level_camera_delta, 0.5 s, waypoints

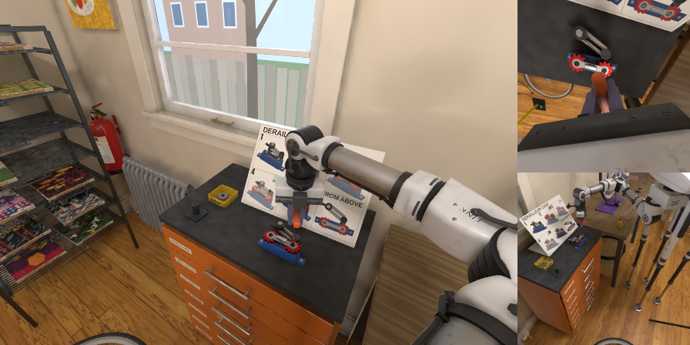R 96 445 456, 0 100 1, 100 0 -8, 15. Base. Head -8 33. Camera 595, 0 55 84, 100 0 0

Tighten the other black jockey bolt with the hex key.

R498500498500366499485 B500500500
